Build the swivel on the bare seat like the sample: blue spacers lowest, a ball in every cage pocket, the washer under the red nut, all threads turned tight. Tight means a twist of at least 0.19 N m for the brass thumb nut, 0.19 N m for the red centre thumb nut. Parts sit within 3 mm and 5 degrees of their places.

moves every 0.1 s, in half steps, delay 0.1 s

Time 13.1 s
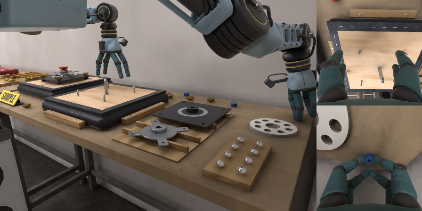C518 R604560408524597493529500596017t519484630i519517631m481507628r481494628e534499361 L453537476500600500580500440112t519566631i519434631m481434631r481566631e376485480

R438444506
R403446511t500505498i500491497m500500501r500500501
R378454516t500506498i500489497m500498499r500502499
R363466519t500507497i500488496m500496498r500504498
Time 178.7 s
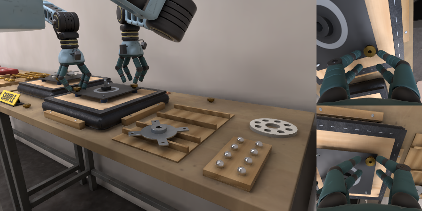C518 R475539458500600500588500452033t519475631i519524631m481525631r481475631e506492388 L422544456500600499418500443034t519525631i519475631m481476631r481524631e367465505

R508494497500416500500
R506494498500410500500
R505492497500408500500e513476498
R505492497500408500500
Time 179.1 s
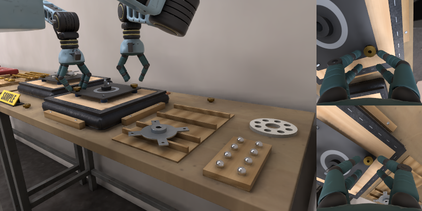C518 R476538457500600500600500503036t519474631i519526631m481526631r481474631e508489388 L422544456500600499418500443034t519525631i519475631m481476631r481524631e367465505

R505494497500410500500
R506494498500412500500
R506494498500414500500
R507496495500426500500
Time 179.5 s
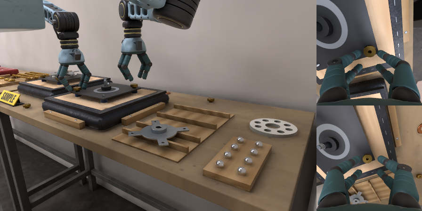C518 R477537457500600500582500557036t519474631i519526631m481526631r481474631e510485388 L422544456500600499418500443034t519525631i519475631m481476631r481524631e367465505

R507502495500442500500
R503512498500466500500
R502522499
R499518498500496500500
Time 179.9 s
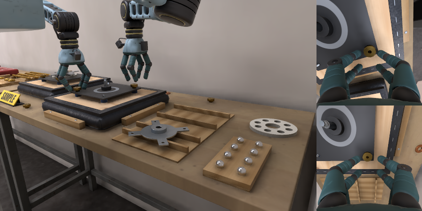C518 R479538457500600500559500580036t519474631i519526631m481526631r481474631e510484387 L422544456500600499418500443034t519525631i519475631m481476631r481524631e367465505

R499510498
hold
hold
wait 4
R502508492t500501500m500499500
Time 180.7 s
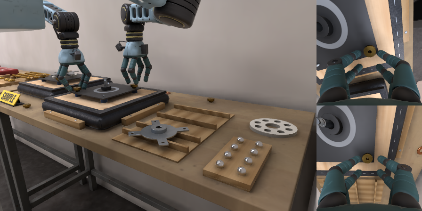C518 R479540457500600500559500581036t519474631i519526631m481526631r481474631e510485387 L422544456500600499418500443034t519525631i519475631m481476631r481524631e367465505

R503518486
R503522486
R502518492
R499512496
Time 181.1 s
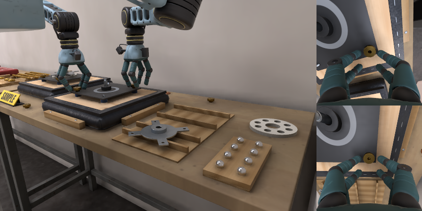C518 R479543455500600500559500581035t519475631i519526631m481526631r481474631e510486386 L422544456500600499418500443034t519525631i519475631m481476631r481524631e367465505

hold
hold
hold
Rt500506500i500494500m500494500r500505500
Rt500512500i500488500m500488500r500511500
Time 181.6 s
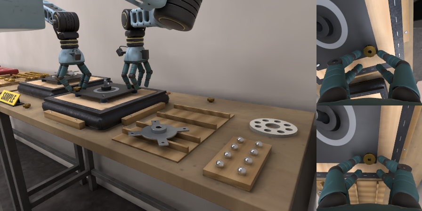C518 R479544455500600500559500581035t519475631i519526631m481525631r481474631e510486385 L422544456500600499418500443034t519525631i519475631m481476631r481524631e367465505

Rt500512500r500511500
Rt500505500i500489500m500490500r500511500
R500498500t500499499i500500499m500495500r500504500
Rm500496500r500504500
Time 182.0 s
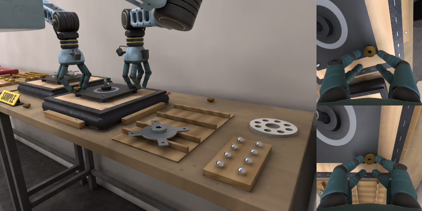C518 R479544455500600500559500581021t519482632i519519632m481514631r481486631e510486385 L422544456500600499418500443034t519525631i519475631m481476631r481524631e367465505

Rt500514495i500482493m500486494r500513494
Rt500526489i500467483m500472483r500528484
Rt500532483i500457473m500465473r500535474
Rm500471477r500530478
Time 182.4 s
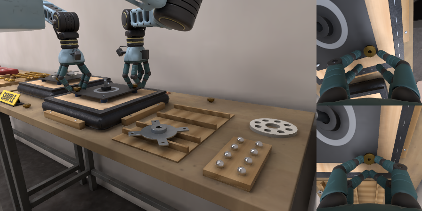C518 R479544455500600500559500581018t519483631i519518631m481505628r481494628e510486385 L422544456500600499418500443034t519525631i519475631m481476631r481524631e367465505

Ri500458472r500529478
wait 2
R496498498501518502500
R495498496501534502500e500500500
R494498495500546500500
R495498496500546500500
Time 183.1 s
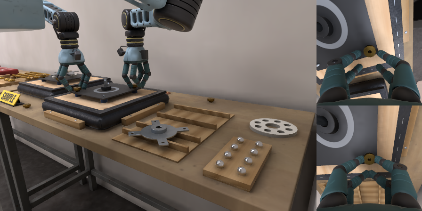C518 R479544454500600500569500573017t519484631i519517631m481504627r481495627e510487385 L422544456500600499418500443034t519525631i519475631m481476631r481524631e367465505

R496498498500532500500
hold
hold
hold
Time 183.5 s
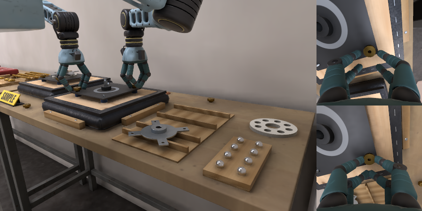C518 R478544454500600500580500560017t517484631i519517631m481504627r481495627e510487385 L422544456500600499418500443034t519525631i519475631m481476631r481524631e367465505

R499498498500508500500
R499498498500514500500
hold
R500498500502508499500
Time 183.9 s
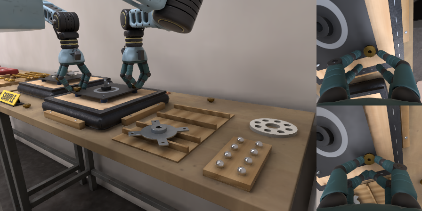C518 R478544454500600500582500557017t517484631i519517631m481504627r481495627e510487384 L422544456500600499418500443034t519525631i519475631m481476631r481524631e367465505

R500498500
hold
hold
Rt501516494i499477490m500484491r500516491 L497486499t499501500i500499500m500498500r500502500
Rt501500500i500501500m500501500r500500501 L491472501500496500500
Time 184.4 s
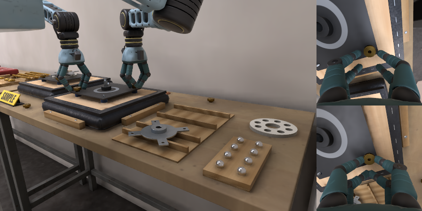C518 R478544454500600500583500556017t517484631i519517631m481504627r481495627e510488384 L422544456500600499418500443034t519525631i519475631m481476631r481524631e367465505

Rt500498500i500502500m500502500r500498500 L470464506504484502500
R500496500t500496500i500504500m500504500r500496500 L445466509506466505500
R502480499t500491500i500509500m500514501r500487501 L429480510510446510500
R509462499500502500500t501491499m500516502r500485502 L425496511513430515500
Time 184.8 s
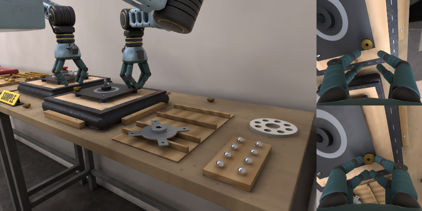C518 R478544454500600501584500555023t517480631i519519631m481507628r481492628e510488384 L417539457499600501423500436035t518526631i519474631m481474631r481526631e363463506

R545456498498510501500t501493500i500505500m500515503r500486503 L425508511511422519500
R588462500498522501500t501499500m500509502r500491502 L425514511510420522500
R625478501500534500500t501502500m500505501r500494501 L428516511508420522500
R642494504500544500500m500503500 L428516511506420523500
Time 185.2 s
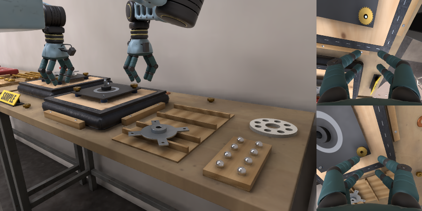C518 R486537454500600500587500550038t518472631i519526631m481523631r481477631e512484382 L403539460488599505460499408035t518526631i519474631m481474631r481526631e356464506

R649504508499548498500m500502500 L429518510503418522500
R650508513499550498500e505484507 L426520510500418524500e437506490
R648514517501548497500e500486522 L427524507497420524500
R646520518501546497500 L427526507496420522500
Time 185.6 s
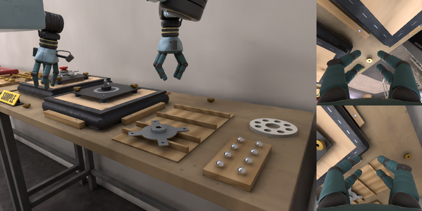C518 R512537456499600499597501523036t519474631i519526631m481525631r481474631e514482380 L390543462473596496511499401035t518526631i519474631m481474631r481526631e345466505

R642532516501544497500 L426530502492424520500
R632548511501540497500 L426534495490430517500
R600564501502530496500 L434538485494448512500
R565576492501520494500 L445540477496468508500
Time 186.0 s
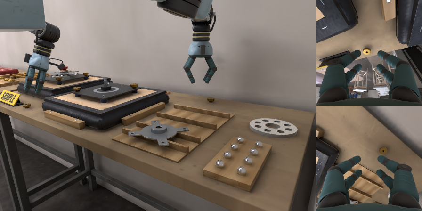C518 R539543459498600499600502495036t519474631i519526631m481525631r481474631e512480388 L377548462467592477557499418035t518526631i519474631m481474631r481526631e329467500

R533568484 L461534476
R512552482 L475524481
R499530488 L488512489
L495504493
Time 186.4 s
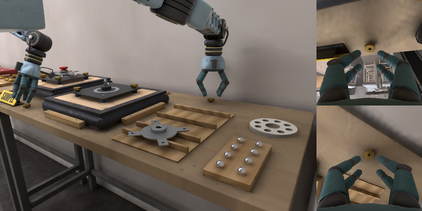C518 R547556457500600500599500486036t519474631i519526631m481525631r481474631e508484393 L368555458468590470568500427035t518526631i519474631m481474631r481526631e322469497

hold
R499498498 L499500498
R499498498
hold
hold
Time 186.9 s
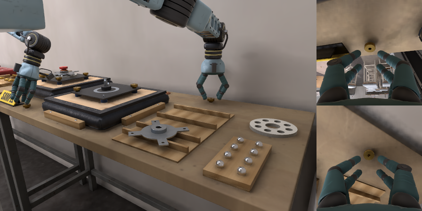C518 R547557457500600500599500486036t519474631i519526631m481525631r481474631e508484393 L368555458468590470568500426035t518526631i519474631m481474631r481526631e322469497

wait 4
L502500496
L503500493
hold
hold
hold
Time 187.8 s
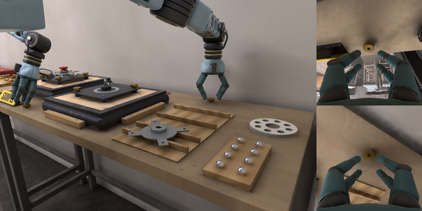C518 R547557457500600500599500486036t519474631i519526631m481525631r481474631e508484393 L368555457468590470568500426035t518526631i519474631m481474631r481526631e323470497

R498512501501498502500 L500512500
R499524503 L500522500502500499500
R499526503 L500524500
R500518500 L500518500
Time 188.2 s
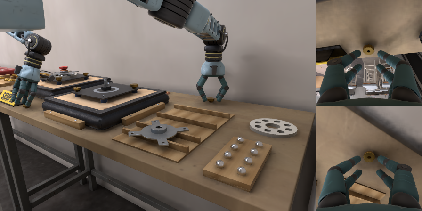C518 R547560457499600500599501487036t519474631i519526631m481525631r481474631e507485394 L369558457468590471568500426035t518526631i519474631m481474631r481526631e324470497

hold
hold
hold
hold
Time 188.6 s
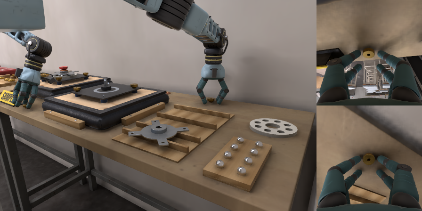C518 R548561457500600500599501487036t519474631i519526631m481525631r481474631e506486396 L369559457468590471568500426035t518526631i519474631m481474631r481526631e325471497

hold
Rt500511500i500488500m500489500r500512500 Lt500489500i500512500m500511500r500488500
hold
Rt500506500i500494500m500495500r500506500 Lt500492500i500508500m500508500r500492500
Rt500502499i500494498m500495498r500505498 Lt500499499i500505498m500504499r500496498
Rt500506497i500488495m500491496r500509496 Lt500495497i500511495m500507497r500492496
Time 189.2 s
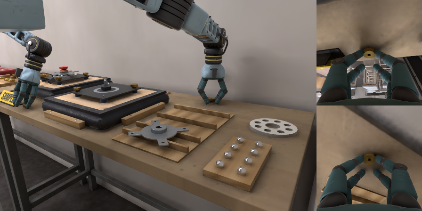C518 R548561457500600500599500487022t519481631i519520632m481517631r481483631e506486396 L369559457468590471568500426021t518518631i519481632m481483631r481517631e324471497

Rt500509496i500484493m500486494r500513494 Lt500491496i500517493m500512495r500487494
R496488498500498500500i500485494m500489496 L499492498i500515494
R493472497t500511497i500484494m500492497r500508497 L499478498498498501500t500489497i500516494m500509497r500491497
R475454493499490498500m500496499 L514460503498494501500r500496499
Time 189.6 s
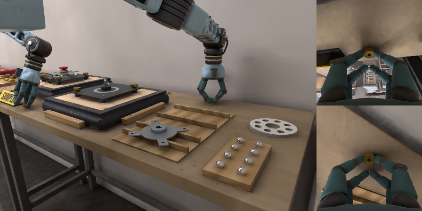C518 R547561457500600500599500487020t519482630i519518630m481507626r481493627e506485396 L369559457468590471568500426019t518518630i519483631m481492627r481507627e324471497

R446442482501478497500e535486432 L537446508500486500500
R415440472500456500500 L565444516500468500500
R393450465498432501500 L586448523500446500500e529482517
R384460463499416503500 L600456528500428500500e531482517
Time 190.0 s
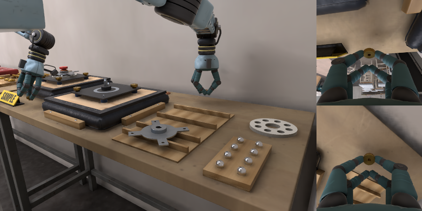C518 R539552455501600500600499500019t519482631i519518631m481507627r481494627e512483384 L375551459471590468574500433019t518517630i519482631m481493627r481506627e325469498

R383466464498408501500 L604462530500420500500
R383470464497404502500 L604468528500416500500
R383472464497402502500 L603470526500414500500
R383474464498402504500 L603472526500414500500
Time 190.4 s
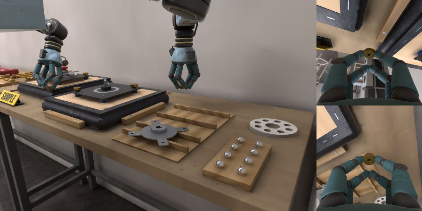C518 R519545449502600500585498553019t519482631i519518631m481507627r481494627e515481373 L394543464488590458597500475019t518517630i519482631m481493627r481506627e330466501

R384474466499404503500 L604472528502414499500
R384474466498404501500 L604472528502414499500
R386474465498404501500e502492503 L605472525501412497500
R384472466497402502500 L605472525501412497500
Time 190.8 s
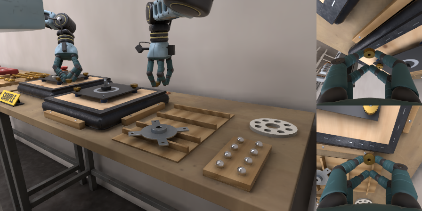C518 R498540443501600501539499592019t519482631i519518631m481507627r481494627e515481368 L414538469511590458596501528019t518517630i519482631m481493627r481506627e335466503

R383474464497402502500 L605474525501412497500e545490513
R381476466498406501500 L608478525502420499500e564486514
R377480463498412501500 L608484525502428499500
R384496466498428501500 L598498522502446499500
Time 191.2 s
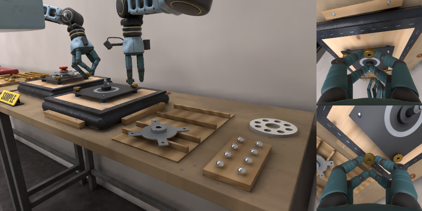C518 R477536437501600501480500598019t519482631i519518631m481507627r481494627e515480371 L434534474531590470568501573019t518517630i519482631m481493627r481506627e344464505

R402516471498450501500 L576518518501464497500
R430530480499472503500 L547532511501482497500
R463536489 L521536505
R485528496 L504528499502498499500
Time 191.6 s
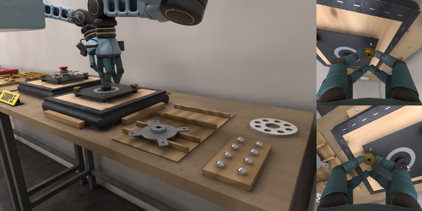C518 R459537432501600500447500585019t519482631i519518631m481507627r481494627e513484378 L449535478538590479546501589019t518517630i519482631m481493627r481506627e356466506

R496516498 L499516498
hold
Rt500507498i500487495m500494498r500506498
hold
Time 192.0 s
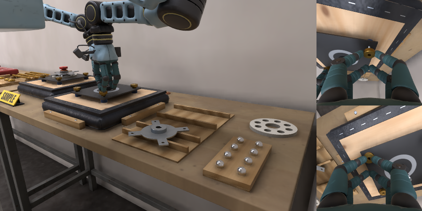C518 R457541431500600500446500584009t519488629i519512629m481507627r481494627e512486378 L449539479538590480546501589019t518517630i519482631m481493627r481506627e357467506

hold
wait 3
R503502498 L501498497
R507502500 L504498495
R509504499 L505500494502500499500
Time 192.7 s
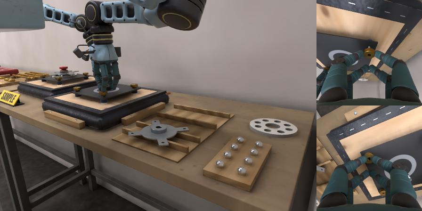C518 R457541431500600500446500584008t519488629i519512629m481506627r481494627e512486378 L449539479539590480546500589019t518517630i519482631m481493627r481506627e357468506

R507508500499500498500 L504506495
R503514498 L501510497
R501498497500500500500t500505498i500488495m500495498r500505498 L499496498
hold
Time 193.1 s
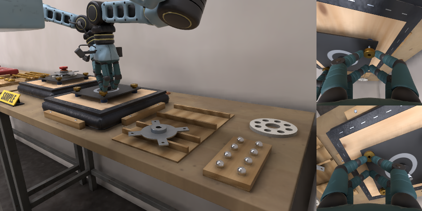C518 R458541432500600500446500584008t519488629i519512629m481506627r481494627e512486378 L450540478539590480546500589019t518517630i519482631m481493627r481506627e358468506

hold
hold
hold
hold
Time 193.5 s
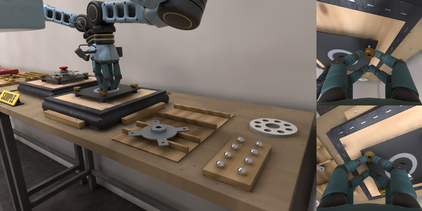C518 R458541432500600500446500584008t519488629i519513629m481506628r481494628e512486378 L450539478539590480546500589019t518517630i519482631m481493627r481506627e357468506

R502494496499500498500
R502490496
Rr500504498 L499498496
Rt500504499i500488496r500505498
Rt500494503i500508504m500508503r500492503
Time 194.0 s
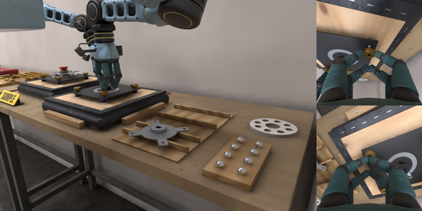C518 R458540431500600500446501584000t519492628i519505627m481506628r481494628e512485378 L450539478539590480546500589019t518517630i519482631m481493627r481506627e357468506

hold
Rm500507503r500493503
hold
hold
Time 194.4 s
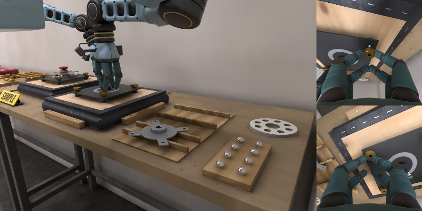C518 R458540431500600499446501584010t519487631i519512631m481513630r481487630e512485378 L450539478539590480546500589019t518517630i519482631m481493627r481506627e357468506

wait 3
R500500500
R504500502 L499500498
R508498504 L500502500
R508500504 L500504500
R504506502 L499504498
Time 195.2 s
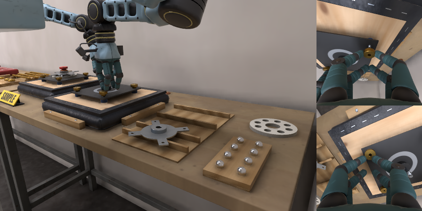C518 R459540432500600499446501584011t519486631i519513631m481514631r481486631e512485378 L450539478539590480546500589019t518517630i519482631m481493627r481506627e358468506

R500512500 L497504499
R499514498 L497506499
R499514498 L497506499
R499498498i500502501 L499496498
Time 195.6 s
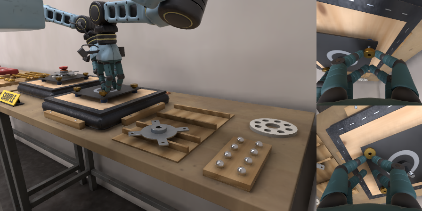C518 R460541433500600500446500584010t519486631i519513630m481514631r481486631e512485378 L450540478539590480546500589019t518517630i519482631m481493627r481506627e358468506

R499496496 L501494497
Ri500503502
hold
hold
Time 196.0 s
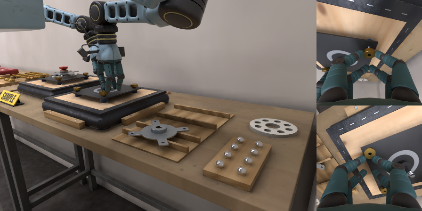C518 R460541432500600499446500584011t519486631i519513631m481514631r481486631e512485378 L450540478539590480546500589019t518517630i519482631m481493627r481506627e358468506

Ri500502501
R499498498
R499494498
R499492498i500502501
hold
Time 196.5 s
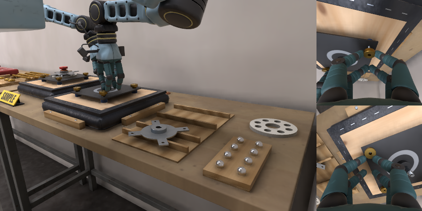C518 R460540432500600499446501584012t519486631i519515631m481514631r481486631e513485378 L450540478539590480546500589019t518517630i519482631m481493627r481506627e358468506

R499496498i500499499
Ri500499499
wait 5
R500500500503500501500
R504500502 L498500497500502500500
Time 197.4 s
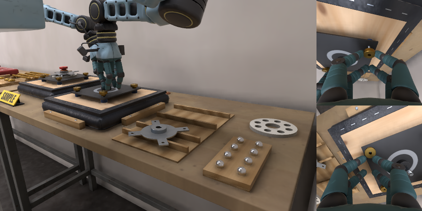C518 R460540432500600500446500584012t519486631i519514631m481514631r481486631e513485378 L450540478539590480546500589019t518517630i519482631m481493627r481506627e358468506

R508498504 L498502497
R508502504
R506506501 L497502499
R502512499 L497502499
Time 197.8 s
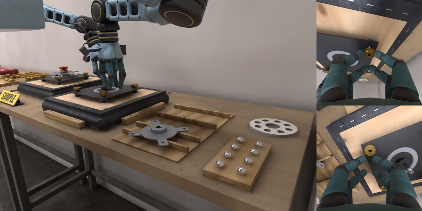C518 R461540433500600501446499584012t519486631i519514631m481514631r481486631e513484377 L450540478539590480546500589019t518517630i519482631m481493627r481506627e358468506

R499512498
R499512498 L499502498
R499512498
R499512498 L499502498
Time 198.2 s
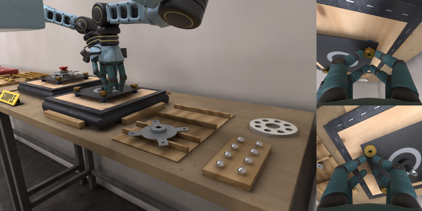C518 R461542433500600501446499584012t519486631i519514631m481514631r481486631e513485377 L450541478539590480546500589019t518517630i519482631m481493627r481506627e358469506

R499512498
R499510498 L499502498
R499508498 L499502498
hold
